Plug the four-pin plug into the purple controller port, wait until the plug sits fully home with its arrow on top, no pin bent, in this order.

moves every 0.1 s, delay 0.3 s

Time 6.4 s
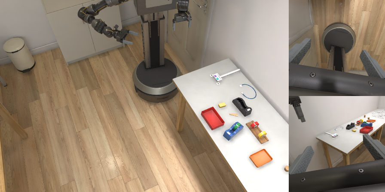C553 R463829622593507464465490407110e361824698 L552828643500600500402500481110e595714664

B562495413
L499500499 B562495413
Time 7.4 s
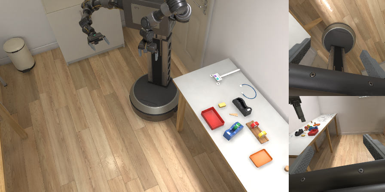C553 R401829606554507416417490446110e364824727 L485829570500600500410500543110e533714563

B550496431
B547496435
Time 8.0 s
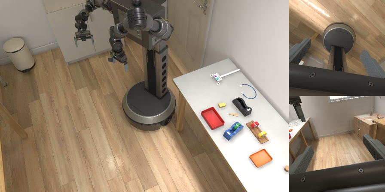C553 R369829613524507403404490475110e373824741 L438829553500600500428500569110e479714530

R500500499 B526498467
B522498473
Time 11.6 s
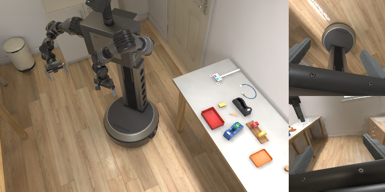C553 R339829531554507416417490445110e304824659 L423828496500600500409500542110e465713486

B550505581
B551505583
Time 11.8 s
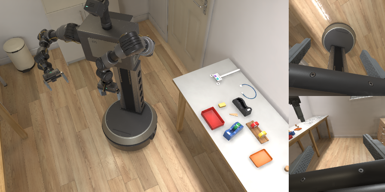C553 R343829511564507423424490436110e293825634 L431828487500600500405500531110e473713481

B552505586
B552505586
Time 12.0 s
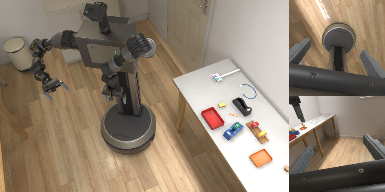C553 R349829491573507432432490427110e286825607 L440828477500600500402500520110e482713477

B553506588
B554506589
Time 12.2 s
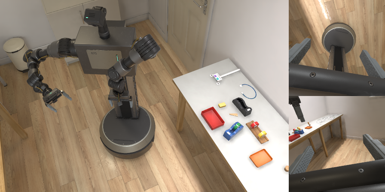C553 R359829471581507441442490419110e281825579 L450828469500600500400500507110e492713474

B554506589
B553505587
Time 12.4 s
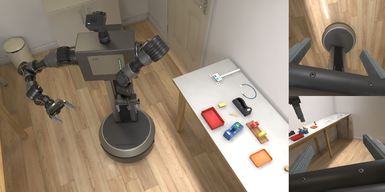C553 R371829452587507452453490412110e280825550 L462828462500600500400500494110e503713472

B554506589
B554506589
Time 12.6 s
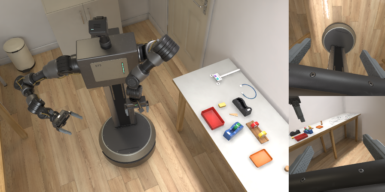C553 R386829434593507464465490407110e283825518 L475828456500600500402500481110e515713472

B554506589
B553505586
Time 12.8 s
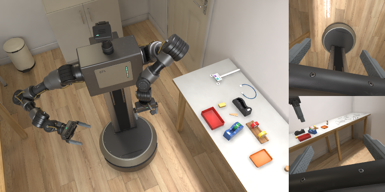C553 R403829419597507477477490403110e290825489 L489828452500600500405500468110e525713473

B552505584
B552505583
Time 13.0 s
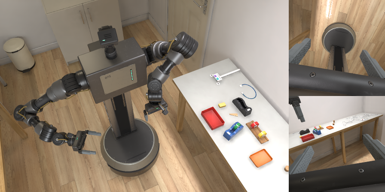C553 R423829405599507490491490401110e301825460 L503828450500600500410500456110e537713476

B551505583
B550505580
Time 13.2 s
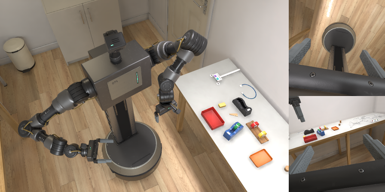C553 R444829395600507503504490401110e316825433 L517828449500600500417500444110e547713480

B549504577
B547504574
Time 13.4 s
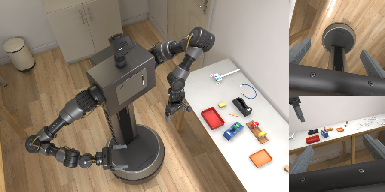C553 R465829388598507516517490402110e333825408 L531828451500600500425500434110e557713485

B546504573
B544503570
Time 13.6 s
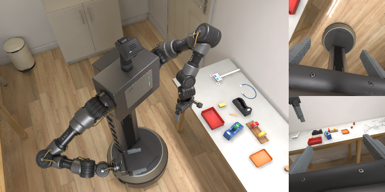C553 R487829383596507528529490405110e353825387 L544828454500600500434500425110e565713491

B542503565
B540503563
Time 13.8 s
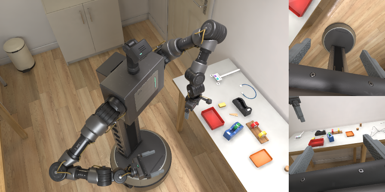C553 R507829381592507539540490409110e374825370 L556828459500600500443500418110e573713498

B539502562
R499499501 B537502557
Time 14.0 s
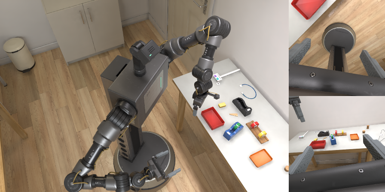C553 R526829382587507549549490413110e396825355 L566828464500600500452500412110e579713505

B535502554
B533502552
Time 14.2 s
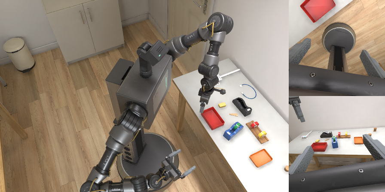C553 R544829384582507557558490419110e418825344 L575828470500600500461500408110e584713512

B530501546
B527501542
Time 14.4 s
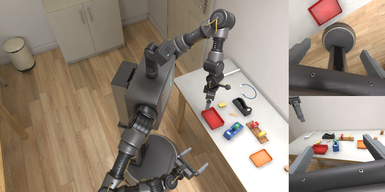C553 R559829388576507564565490424110e437825337 L583828476500600500470500405110e588713519

B526501539
B524501537
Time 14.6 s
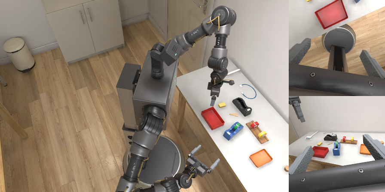C553 R573829392571507570571490430110e456824331 L589828482500600500477500403110e591713525

R500500500 L500500500 B521500531
B518500527
